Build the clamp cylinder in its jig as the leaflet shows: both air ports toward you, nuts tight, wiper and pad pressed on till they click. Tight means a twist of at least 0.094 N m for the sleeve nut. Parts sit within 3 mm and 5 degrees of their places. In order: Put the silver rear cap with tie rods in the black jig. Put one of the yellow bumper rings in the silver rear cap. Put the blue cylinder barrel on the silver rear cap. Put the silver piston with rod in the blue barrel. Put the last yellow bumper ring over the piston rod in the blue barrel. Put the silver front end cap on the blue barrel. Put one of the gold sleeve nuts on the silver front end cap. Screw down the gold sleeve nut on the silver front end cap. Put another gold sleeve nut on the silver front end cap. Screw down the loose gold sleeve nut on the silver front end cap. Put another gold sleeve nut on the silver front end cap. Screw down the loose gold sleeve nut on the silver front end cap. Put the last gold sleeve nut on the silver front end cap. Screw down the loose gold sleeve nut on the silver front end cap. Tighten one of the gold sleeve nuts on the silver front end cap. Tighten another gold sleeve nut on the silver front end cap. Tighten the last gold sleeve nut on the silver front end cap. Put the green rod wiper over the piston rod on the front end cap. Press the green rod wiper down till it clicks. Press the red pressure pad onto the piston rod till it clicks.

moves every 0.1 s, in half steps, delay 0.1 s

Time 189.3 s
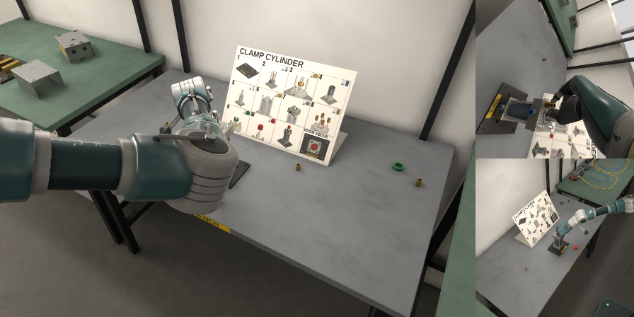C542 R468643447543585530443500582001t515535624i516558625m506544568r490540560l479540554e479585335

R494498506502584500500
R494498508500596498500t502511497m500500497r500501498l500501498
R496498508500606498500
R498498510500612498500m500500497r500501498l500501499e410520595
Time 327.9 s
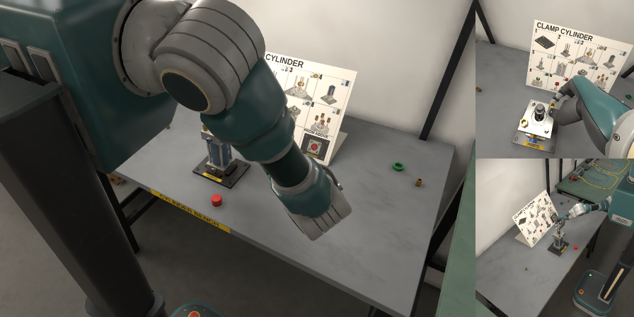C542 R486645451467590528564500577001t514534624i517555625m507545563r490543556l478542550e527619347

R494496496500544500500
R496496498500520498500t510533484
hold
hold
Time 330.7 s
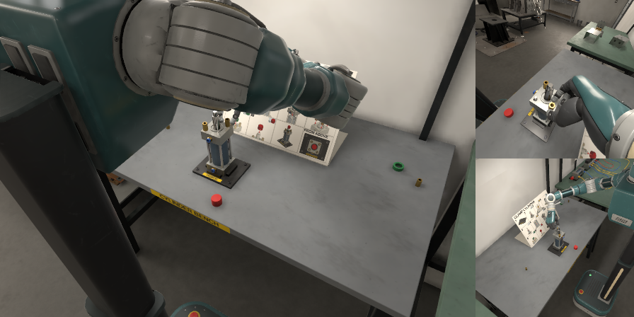C542 R484645452483590460407499537009t515530624i515564625m506544574r490540566l479539559e540590388

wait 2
Rt500504500i500496500
hold
Rt500504500i500496500
R496500500t500499500i501496500
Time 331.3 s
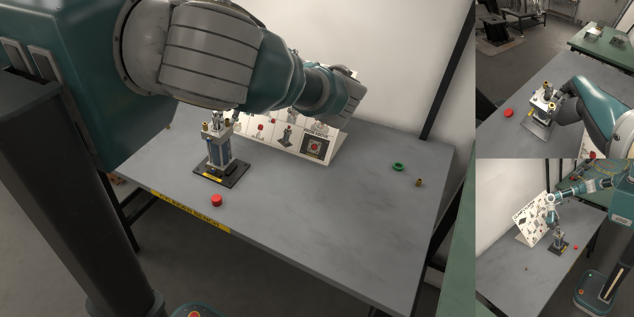C542 R485645452483590460407499537005t515532625i516560625m506544574r490540566l479539559e540590388

Ri501496500
Ri501495500
Ri500495500
R498500498t500505499i500496499
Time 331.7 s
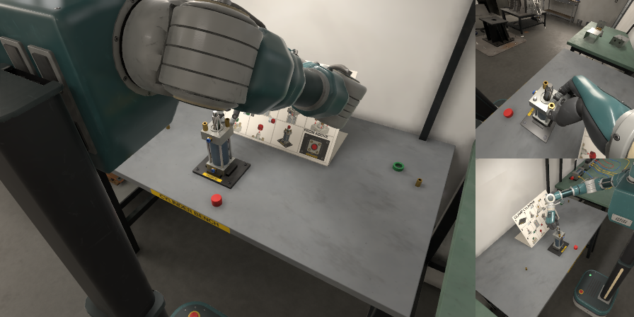C542 R484645452483590460407499537005t515530625i517556626m506544574r490540566l479539559e539590389

Rt502519494i503484493m500500498r500500498l500500498
Rt503531487i505473485m500500497r500500497
Rt504534484i506469481m500500497r500500497l500500497
Rt504533485m500500497r500500497
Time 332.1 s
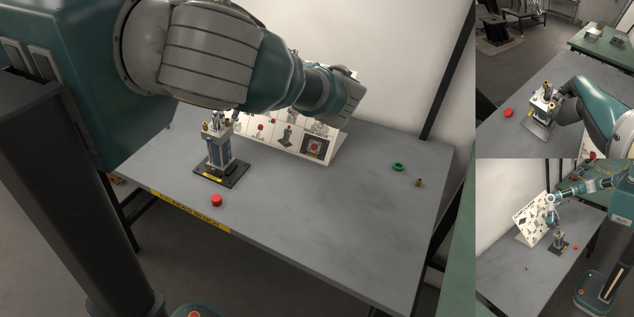C542 R484645452483590460407499537001t515533624i518555625m506544572r490540563l479539557e540591388

Ri506469482m500500497r500500497l501501498
Rt505533485m500500497r500500497l501501498
Rm500500497r500500497l501501498
hold
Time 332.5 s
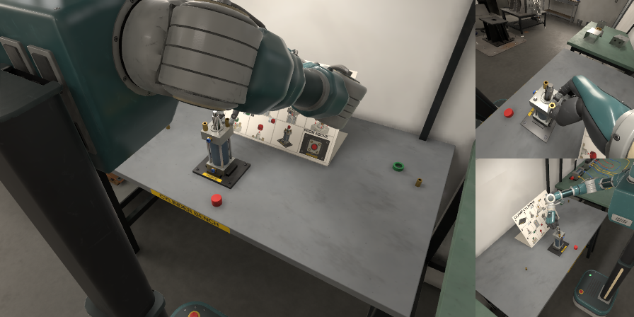C542 R484645452483590460407499537001t514533624i516554625m506544568r490540560l479541554e540591388

R498500500500508500500m500500497r500501497l500500498
R500500498500526500500
R502500498500544500500m500500497l500500498
R502500496500552498500
R500500496500544500500m500501498r499501499l500501499e531504456
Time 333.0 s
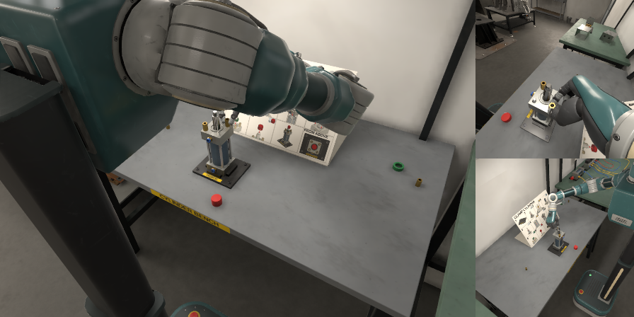C542 R485645452476590464416499555001t514533624i516554625m506544564r490541557l479541552e545593380

hold
R498500500
Rt509532485r500502500
hold
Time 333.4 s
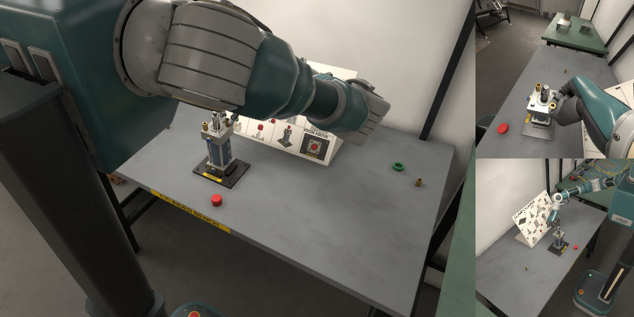C542 R485645452471590468425499566001t512534624i516555625m506545563r490542556l478542551e547592378

hold
hold
R498500498500510500500
R498498498500518498500
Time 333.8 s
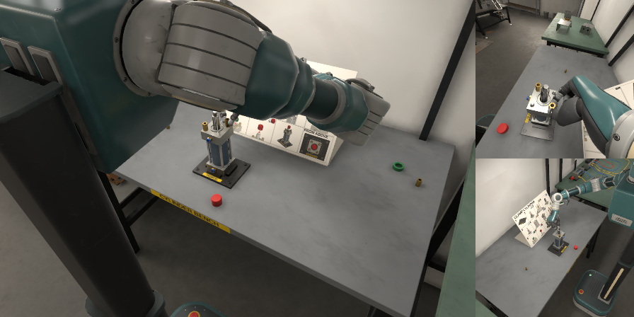C542 R485645452471590468425499567001t514534624i516555625m506545563r490543556l478542551e547592377

R498498498500516500500
hold
hold
hold
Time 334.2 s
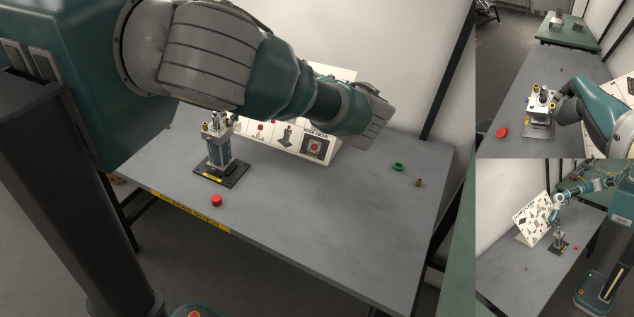C542 R485645452468590471431499573001t513534624i516555625m506545563r490543556l478542551e548593375

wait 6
Rt509533484
hold
hold
hold
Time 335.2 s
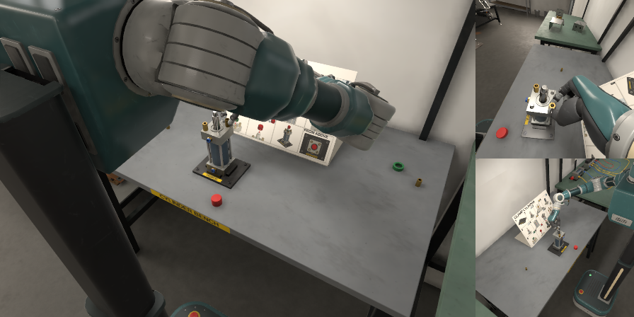C542 R485645452468590471431499573001t514534624i516555625m506545563r490543556l478542551e548593375

hold
R498498498
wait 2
R500498498500518498500
R500498496500534498500
R500498496502530500500
R498498498
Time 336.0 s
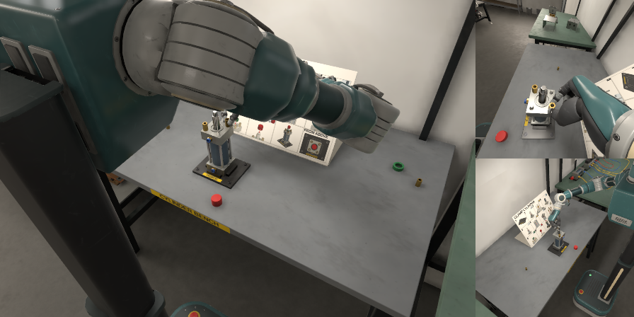C542 R485645452465590474440500580001t514534624i516555625m506545563r490543556l478542551e550593372

Rt510532485
hold
hold
hold
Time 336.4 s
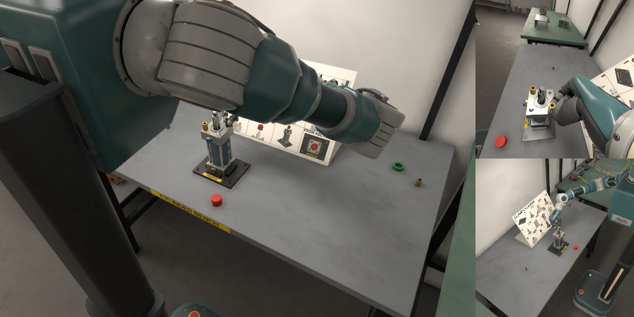C542 R485645452464590477444499583001t514534624i516555625m506545563r490543556l478542551e551593370

hold
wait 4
R498500498498520498500
R500500496498538498500
R500498496500532500500
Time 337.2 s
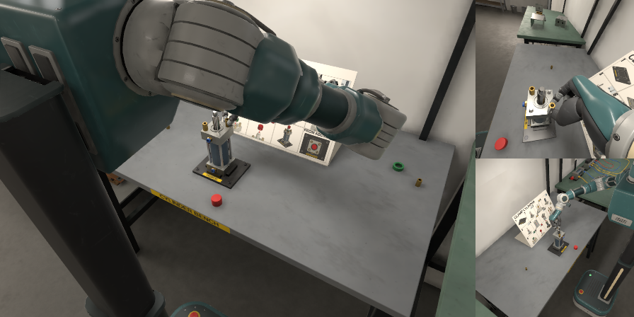C542 R485645452462590481455500589001t515534624i516555625m506545563r490543556l478542551e552593367

hold
hold
hold
hold
hold
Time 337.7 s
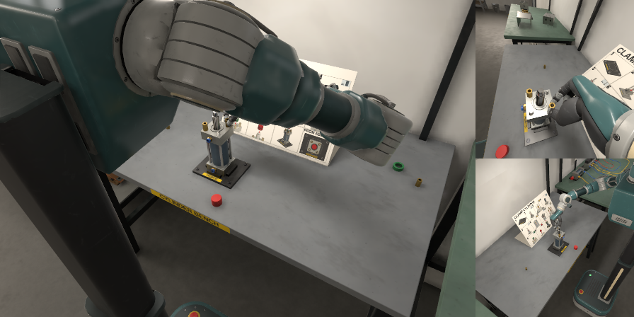C542 R485645452460590483460499592001t515534624i516555625m506545563r490543556l478542551e552594365

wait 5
R498500496500522500500
R498500494500540500500
R498498494500534500500
hold
